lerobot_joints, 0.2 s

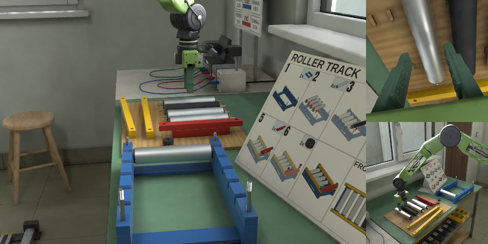R joints -12 57 82 0 41 33, 981 203 74, 0 0 -100, -36 -93 0, 48. Torso joints 699. Base. Camera 308 -1002 434, 45 83 -32, 88 -48 -2
{"j1.pos": -12.5, "j2.pos": 57.4, "j3.pos": 81.5, "j4.pos": -0.1, "j5.pos": 41.2, "j6.pos": 33.4, "grip.pos": 46, "t1.pos": 699.0, "forward.pos": 0.0, "left.pos": 0.0, "turn_left.pos": 0.0}

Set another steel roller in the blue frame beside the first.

{"j1.pos": -12.4, "j2.pos": 58.3, "j3.pos": 81.3, "j4.pos": -0.1, "j5.pos": 40.4, "j6.pos": 33.4, "grip.pos": 46, "t1.pos": 698.8, "forward.pos": 0.0, "left.pos": 0.0, "turn_left.pos": 0.0}
